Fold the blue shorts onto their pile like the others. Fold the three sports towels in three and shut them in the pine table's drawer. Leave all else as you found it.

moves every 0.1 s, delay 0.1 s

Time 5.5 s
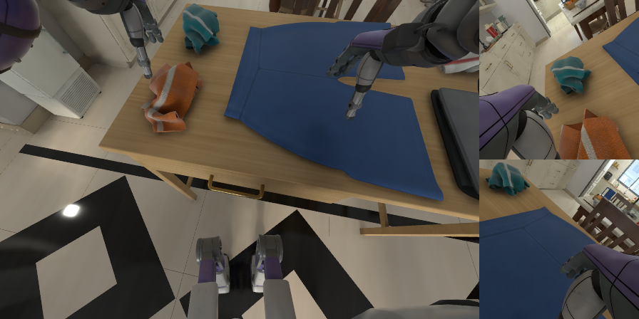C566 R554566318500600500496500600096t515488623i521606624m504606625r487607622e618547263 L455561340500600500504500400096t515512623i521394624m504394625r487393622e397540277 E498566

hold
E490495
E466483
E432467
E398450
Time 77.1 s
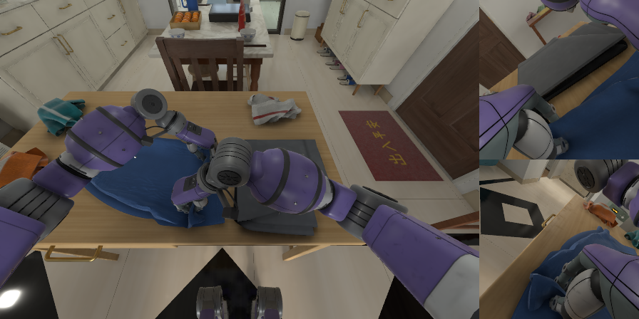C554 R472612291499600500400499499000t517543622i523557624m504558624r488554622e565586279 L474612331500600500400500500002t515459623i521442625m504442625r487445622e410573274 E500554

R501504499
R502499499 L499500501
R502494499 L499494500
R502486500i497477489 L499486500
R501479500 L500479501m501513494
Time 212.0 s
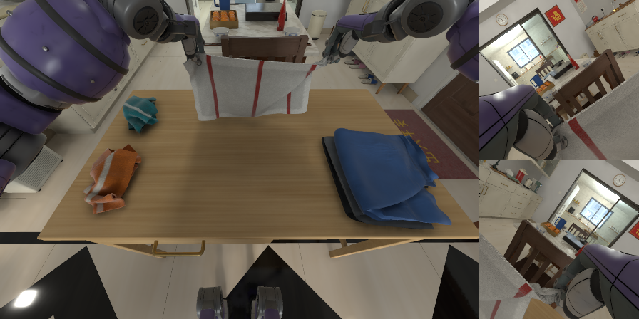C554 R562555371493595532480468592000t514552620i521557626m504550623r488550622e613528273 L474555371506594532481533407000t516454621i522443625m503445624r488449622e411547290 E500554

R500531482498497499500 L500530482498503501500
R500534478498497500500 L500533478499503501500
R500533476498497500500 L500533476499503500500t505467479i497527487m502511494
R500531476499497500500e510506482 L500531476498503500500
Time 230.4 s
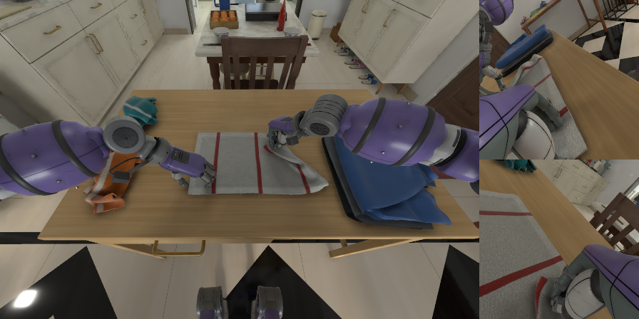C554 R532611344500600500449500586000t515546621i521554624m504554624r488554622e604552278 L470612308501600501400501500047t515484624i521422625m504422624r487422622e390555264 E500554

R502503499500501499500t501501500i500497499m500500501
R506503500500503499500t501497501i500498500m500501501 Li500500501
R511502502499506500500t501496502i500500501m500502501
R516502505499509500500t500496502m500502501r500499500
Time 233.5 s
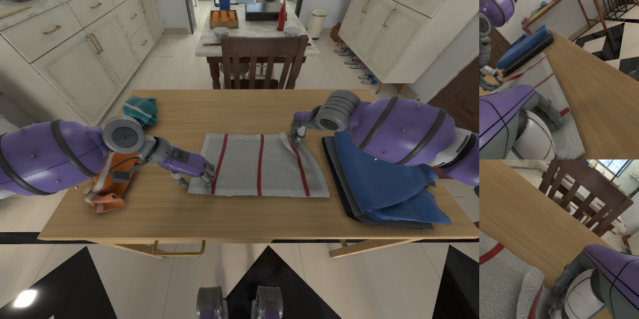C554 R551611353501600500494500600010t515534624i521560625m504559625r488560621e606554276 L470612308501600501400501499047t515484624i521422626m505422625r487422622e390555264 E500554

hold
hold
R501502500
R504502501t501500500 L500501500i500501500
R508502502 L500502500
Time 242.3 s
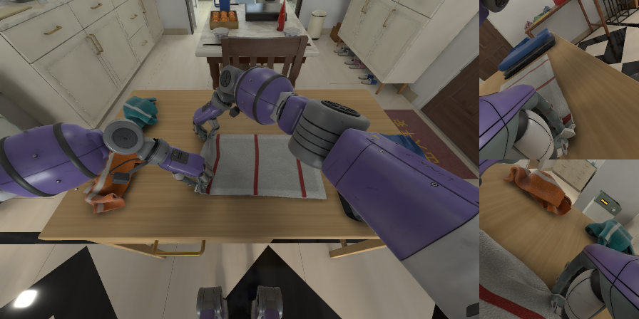C554 R473613357502600500400502500002t517544619i521560624m504561623r488562621e536552300 L470613308505600500400505499007t516460621i521437624m504437623r488436622e390556263 E500554

Rt500502500r500496500 Lt499508503i500495502m500498502r500502500
Rt499500501i500495499m500498500 L498505501499500500500t501491498i500503499m500501500r500505500
R501505500t500506499i500492498m500497500r500498500 Lt502476491i500510496m501506498
R501505500499500498500t501515494i499487496m500495499 Lt505463482i499519493m501510496
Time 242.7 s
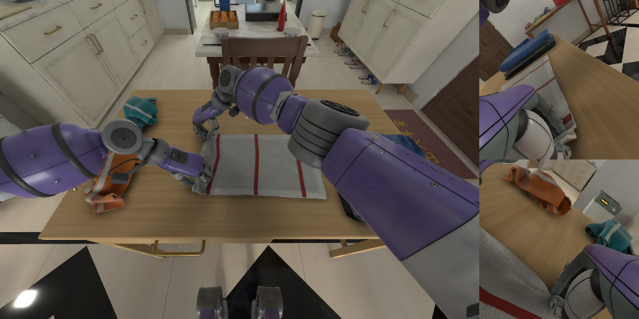C554 R473613357502600500400502500003t517542621i521559624m504560624r488558621e536552300 L470613308506600500400506500013t516465623i521437624m504436625r488438622e389556263 E500554

Rt503525487i499481492m500491496r500499500 L499504500500500500500t505467481i499520492m501510496
R501505500t503527485i499479491m500490496r500498500 L498504500500500499500m500509497
Rt504530483i499477490m500490496 Lt505469482i500520492m500509497r500501500
R501505500500500498500t503530482i497477489r500498500 L498504501500499499500m500510497
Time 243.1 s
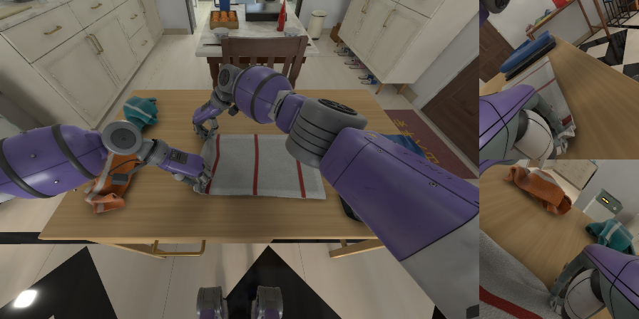C554 R473613357503600499400503500000t517544621i524558624m504556623r488556621e535551300 L470613308507600500400507500002t515457621i520439623m504440623r488440621e389556262 E500554

Rt503530482i496477489m501491496r500498500 L498504500500499499500t505468481i500521491r500502500
Rt504530482i497475489m501490496r500498500 L498505500499500498500i499522491m500511496r500502500
R501504500r500498500 Lr500502500
Rt504531482r500498500 Lt505468480m501511496
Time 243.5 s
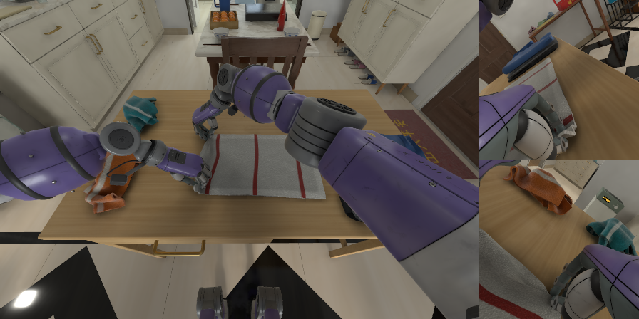C554 R473613357504600499400504500000t516544621i522558625m504556624r488554621e535551300 L470613308510599500401510499002t516457621i521440624m504441624r488442621e389556262 E500554

R501505501t505532481i498474488m501489495r500498500 Lt505467480
R501505501500500499500r500498500 Li499523491r500501500
hold
Rt505533480i498473487 Lr500501500
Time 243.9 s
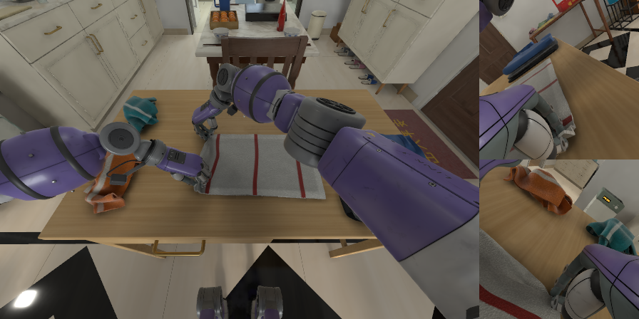C554 R473612357505600499400505500000t516544621i521558625m504555624r488552621e534551300 L470613308510599500401510500001t515457622i518440624m504441624r488443621e389556262 E500554

Rm501489495 Li503523490m501511495r500501500
Lt506466479
R501505500r500499500
hold
Rt505534479
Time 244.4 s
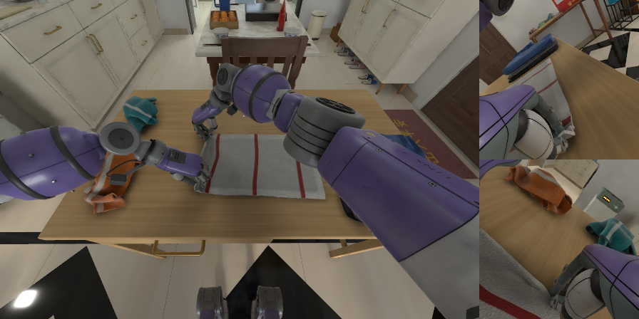C554 R473612357505600499400505500000t516544622i522557626m504555624r488551621e534551300 L470613309510599500401510500001t516457622i519440624m504441624r488444621e389556261 E500554

R501503500 L498503499500500500500
R499498500m501488494 L496498498500500499500
R496493499 L494492498
R491487498501500500500i497472487e502491504 L492486498500500498500t505466479
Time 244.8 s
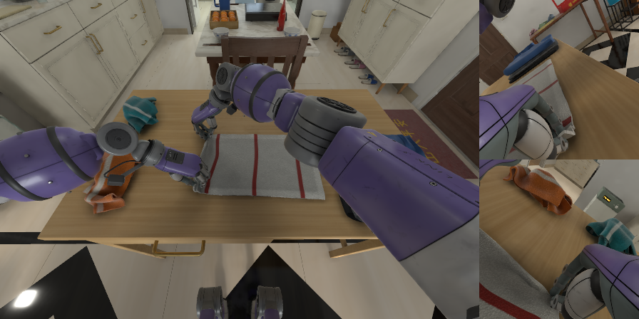C554 R473612357505600499400505500000t517544622i522558626m505554625r488550621e534551300 L469612308511599500401511499001t516457622i519440624m504441624r488444622e388556260 E500554

R488484498r500499500 L490483498500500496500
R485483499501501498500 L488483498499500496500
R481486498500501497500t505535478i497472486 L486486498499500496500
R479488498500501496500 L485488499500500496500
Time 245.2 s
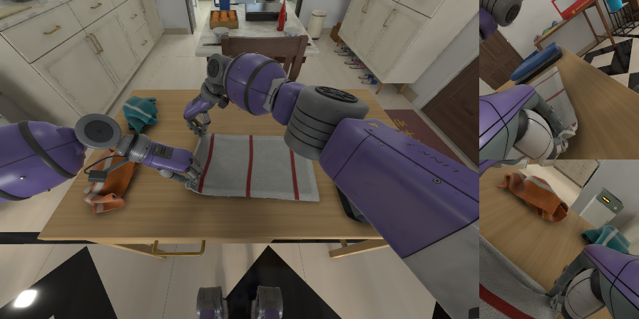C554 R468605356507600500400507500000t516544622i522557626m506553624r488549621e533547301 L466605307516599500401516500001t516457622i519440624m504441624r488444622e385552257 E500554

R480491498500502497500 L486491499500499497500
R484493499501502498500m499488494 L489494499500500498500
R490496499500501498500 L493497500500500498500
R495499500500500499500r500499500 Li500524490
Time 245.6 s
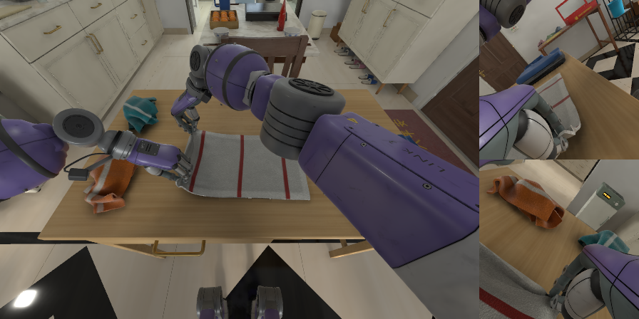C554 R461602355511599500401511503000t516544622i522557626m504553624r488549621e522543299 L461602307520598500402520499001t516457622i520440625m504441624r488444622e383549253 E500554

Rt505535478i497472486 L499500500
R500500500
Lt504466479m500512495r500501500
Lt503465479
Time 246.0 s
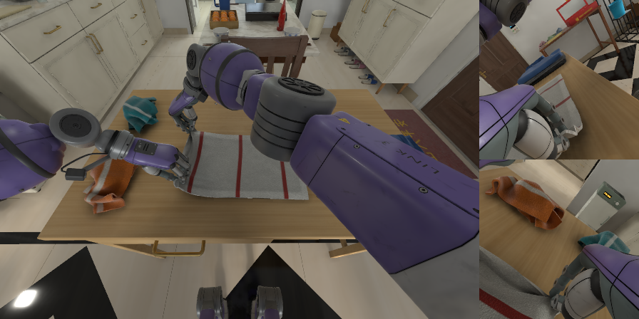C554 R460602355511599500401511502000t516545622i522557626m503552624r488548621e519541297 L460602307521598500402521499001t518457622i523441625m505442624r488444622e382549252 E500554

Ri497471486
Li496524489m501511495r500501500
Rt505535479 Lm501512495
Ri497471485r500499500 Lt503465478r500501500
hold
Rt505534478m502489494 Lt504464478r500501500
R501499500 L501499500
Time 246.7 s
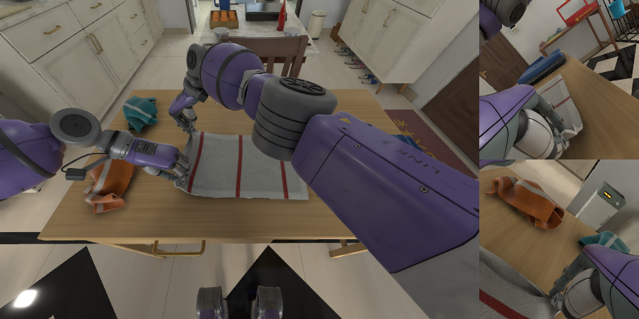C554 R460602355511599500401511502000t516546622i522557627m502552624r488548621e519542297 L460602307521598500402521499000t518457622i523440625m504443625r488446622e382549252 E500554

R505495500500500502500 L504495500500500502500i497525488
R511490501500500504500 L509490499500501504500
R519485501500501506500 L516485499500501506500i497526488
R525482500500501508500e555499513 L522482499500501507500
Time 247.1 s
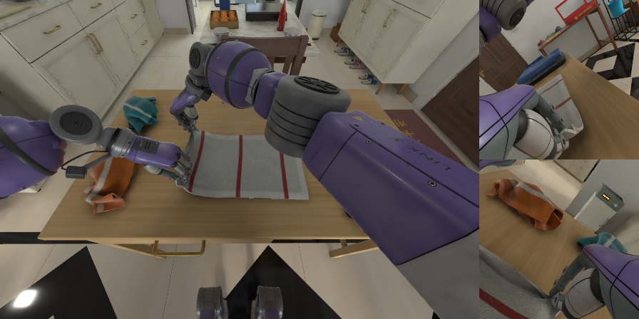C554 R462600355509600500400509502000t516547622i522556627m501552624r488547621e526542300 L462600307518598500402518500000t517456622i522440625m504443625r488446622e383549254 E500554

R529482499500500509500 L525482499500501509500m501512494
R530484499499500509500 L526483499500501510500
R530486499499500509500 L527485499500501510500
R531488499500500509500 L528488499500500510500e521499533
